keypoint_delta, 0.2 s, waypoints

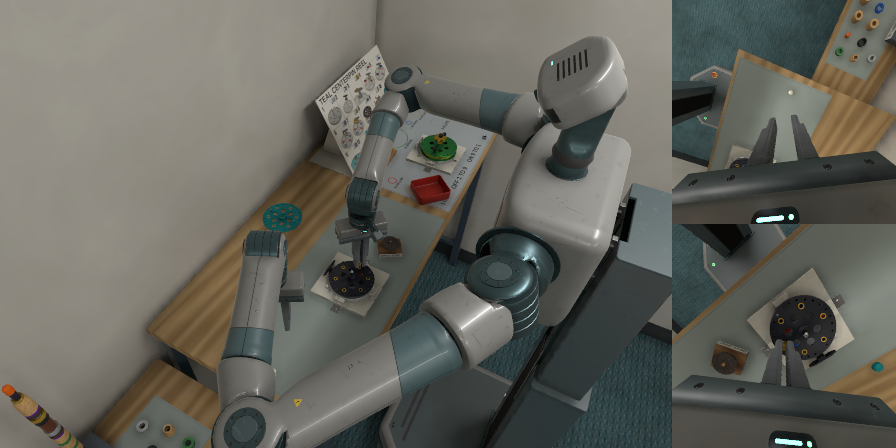R 60 1081 856, 0 100 0, -96 0 -27, 7. L -134 958 583, 0 100 0, -100 0 -2, 27. Base. Camera 1139, 0 73 68, 100 1 0

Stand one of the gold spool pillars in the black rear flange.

R501508500492500497506500502 L500500500500500500500500500 B500500500
